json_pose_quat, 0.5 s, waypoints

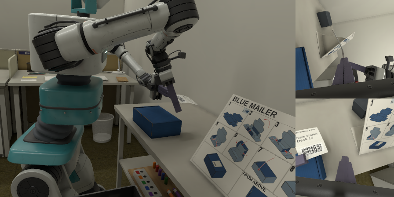R 439 13 178, 42 -5 -91, -12 -99 0, 0. L 438 131 200, 39 -92 -8, 3 -7 100, 0. Base. Camera 218 -829 447, 11 96 -27, 99 -9 8
{"right": {"position": [0.439, 0.013, 0.178], "rotation": [0.014, 0.975, -0.056, 0.216], "gripper": 0.000}, "left": {"position": [0.438, 0.131, 0.200], "rotation": [0.666, 0.719, 0.144, 0.135], "gripper": 0.000}, "base": [0.000, 0.000, 0.000]}

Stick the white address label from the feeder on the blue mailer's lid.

{"right": {"position": [0.438, 0.014, 0.178], "rotation": [0.014, 0.975, -0.056, 0.217]}, "left": {"position": [0.437, 0.131, 0.200]}, "base": [-0.059, -0.008, 0.262]}
